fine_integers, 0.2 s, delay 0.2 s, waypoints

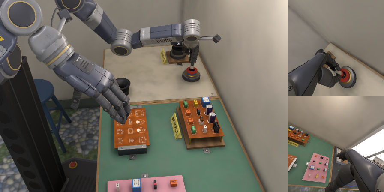R 357 -262 377, 0 0 -100, 100 0 0, 96, tips 15 -12 123, 21 106 124, 4 106 125, -13 107 122, -28 104 102. L 533 427 92, 0 0 -100, 0 -100 0, 10, tips 15 -33 124, 24 -58 125, 5 -59 125, -10 -42 56, -22 -42 51. Base. Camera 555 -681 777, -18 75 -63, 98 21 -2
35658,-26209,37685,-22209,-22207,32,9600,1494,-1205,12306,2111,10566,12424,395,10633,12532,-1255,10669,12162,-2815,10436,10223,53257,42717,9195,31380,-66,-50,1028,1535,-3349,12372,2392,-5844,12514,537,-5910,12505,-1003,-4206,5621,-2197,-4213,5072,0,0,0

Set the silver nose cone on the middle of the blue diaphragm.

35658,-26232,37684,-22214,-22214,24,9600,1492,-1200,12307,2112,10562,12425,393,10631,12533,-1256,10666,12164,-2816,10434,10224,53311,42674,8055,31395,-99,-29,0,1702,-5126,11725,2197,-4903,12147,568,-5018,12102,-956,-4083,5761,-2146,-4173,5092,70,1,-2
